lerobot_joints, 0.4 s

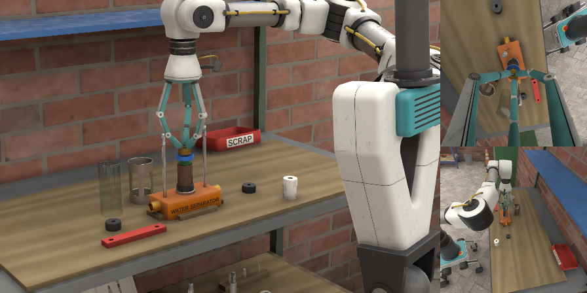R joints 112 35 -94 104 105 -92 -53, 589 -103 173, 0 1 -100, -52 86 1, 14, tips 0 -14 200, 11 6 199, -11 8 200. Torso joints 284. Base. Camera -491 1066 637, 61 -74 -29, -77 -64 -1
{"j1.pos": 111.5, "j2.pos": 35.1, "j3.pos": -93.8, "j4.pos": 103.8, "j5.pos": 104.6, "j6.pos": -91.9, "j7.pos": -52.7, "grip.pos": 8, "thumb_x.pos": 0.0, "thumb_y.pos": -14.1, "thumb_z.pos": 199.8, "index_x.pos": 11.1, "index_y.pos": 6.1, "index_z.pos": 199.3, "middle_x.pos": -10.5, "middle_y.pos": 7.8, "middle_z.pos": 199.6, "t1.pos": 284.4, "forward.pos": 0.0, "left.pos": 0.0, "turn_left.pos": 0.0}

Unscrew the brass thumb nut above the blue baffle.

{"j1.pos": 107.9, "j2.pos": 35.2, "j3.pos": -90.1, "j4.pos": 104.2, "j5.pos": 101.8, "j6.pos": -94.5, "j7.pos": -117.5, "grip.pos": 9, "thumb_x.pos": 0.0, "thumb_y.pos": -12.5, "thumb_z.pos": 199.2, "index_x.pos": 15.9, "index_y.pos": 6.9, "index_z.pos": 202.1, "middle_x.pos": -9.8, "middle_y.pos": 6.7, "middle_z.pos": 198.9, "t1.pos": 284.8, "forward.pos": 0.1, "left.pos": -0.1, "turn_left.pos": 0.0}
